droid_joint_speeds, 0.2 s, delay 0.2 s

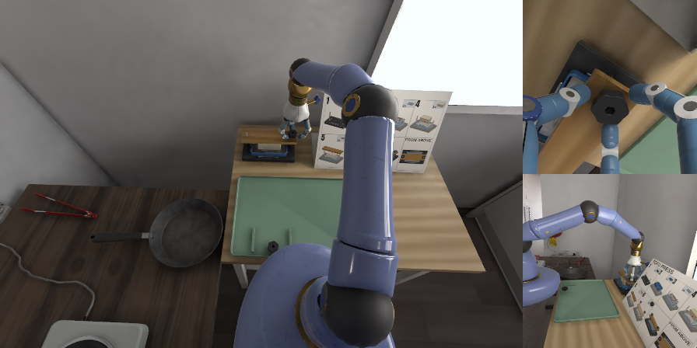R joints 10 58 30 64 -28 65 -164, 655 55 107, 0 0 -100, -100 -7 0, 42, tips 0 -29 147, 25 14 147, -25 15 147. Torso joints 579. Base. Camera 12 153 772, 56 2 -83, 3 -100 0

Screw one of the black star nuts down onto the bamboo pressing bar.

[-0.02, -0.02, -0.07, 0.00, 0.07, -0.01, 0.31, 0.78, 0.000, 0.025, 0.000, -0.025, -0.015, 0.000, 0.022, -0.016, 0.000, 0.000, 0.000, 0.000, 0.00]
